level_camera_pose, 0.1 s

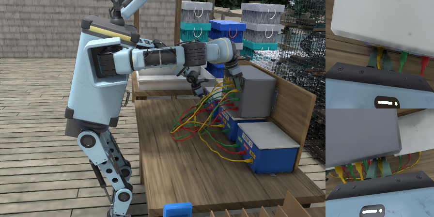R 400 422 1334, 38 92 4, 15 -1 -99, 14. L 310 686 1801, 44 89 7, 14 1 -99, 14. Base. Camera 738, 1 38 92, 100 -3 0
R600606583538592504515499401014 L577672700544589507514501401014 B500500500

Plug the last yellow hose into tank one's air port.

R600606583541591505515499401000 L582671701548588507514500401000
